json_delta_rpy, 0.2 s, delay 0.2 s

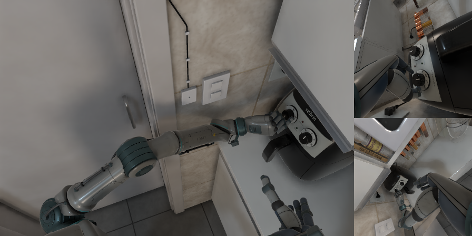R 483 -171 540, 59 75 -30, 45 -62 -64, 93, tips 15 -10 122, 21 103 119, 4 105 123, -13 105 119, -28 102 98. L 812 17 256, 100 -2 -7, -1 90 -43, 20, tips 15 -21 122, 15 -81 123, 7 -32 73, -8 -29 67, -17 -30 59. Camera 226 -187 1116, 30 43 -85, 77 -63 -4

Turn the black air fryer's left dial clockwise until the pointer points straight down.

{"right": {"position": {"x": 0.0, "y": -0.1, "z": 0.0}}, "left": {"position": {"x": -36.6, "y": -1.4, "z": 2.0}, "grip": 0.54, "middle": {"middle_x": -1.0, "middle_y": -1.4, "middle_z": 3.0}, "ring": {"ring_x": -1.0, "ring_y": -1.0, "ring_z": 3.2}, "little": {"little_x": -0.2, "little_y": -1.1, "little_z": 5.5}}}
